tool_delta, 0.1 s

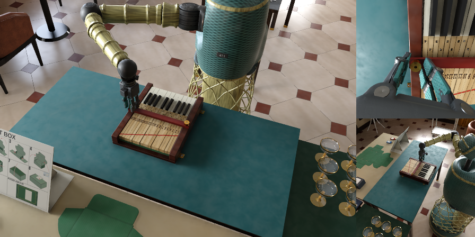R -209 1154 1166, 0 100 1, 78 1 -62, 34. Base. Camera 2050, 2 73 68, 100 -2 0

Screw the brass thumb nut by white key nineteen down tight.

R500499500500500449500 B500500500
